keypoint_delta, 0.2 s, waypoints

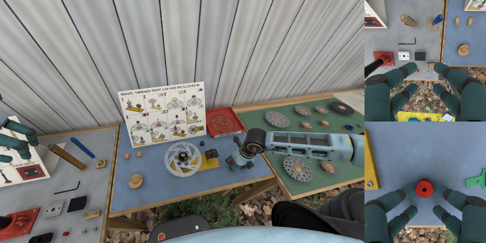R 260 607 246, 0 100 0, 98 0 21, 25, tips 19 -22 130, 19 20 130, -19 20 129, -19 -20 130. L -410 291 158, 0 100 0, 98 0 21, 24, tips 19 20 131, 19 -20 131, -19 -20 131, -19 20 131. Base. Camera 1390, 0 76 66, 100 0 0

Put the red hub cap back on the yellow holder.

R500503500490501498508501502t500497501i500506502m500506502r500495501 L500500500505500500496500499t500500500i500500500m500500500r500500500 B500500500
